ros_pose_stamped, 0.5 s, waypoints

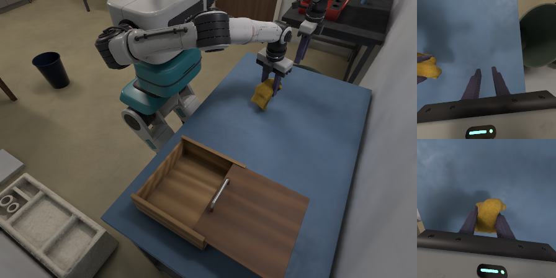R 441 139 73, 4 12 -99, 96 -28 0, 40. L 492 327 137, 0 0 -100, 10 100 0, 30. Base. Camera 615 -651 705, -32 54 -78, 86 51 1
right_pose: {position: {x: 0.4410, y: 0.1394, z: 0.0726}, orientation: {x: -0.799, y: -0.598, z: -0.050, w: 0.035}}
right_gripper: {position: 0.0402}
left_pose: {position: {x: 0.4916, y: 0.3266, z: 0.1368}, orientation: {x: -0.048, y: -0.999, z: 0.000, w: 0.001}}
left_gripper: {position: 0.0299}
base: {forward: 0.0000, left: 0.0000, turn_left: 0.000}

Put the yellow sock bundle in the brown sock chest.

right_pose: {position: {x: 0.4408, y: 0.1393, z: 0.0972}, orientation: {x: -0.799, y: -0.598, z: -0.050, w: 0.034}}
right_gripper: {position: 0.0396}
left_pose: {position: {x: 0.4914, y: 0.3264, z: 0.1367}, orientation: {x: -0.048, y: -0.999, z: 0.001, w: -0.002}}
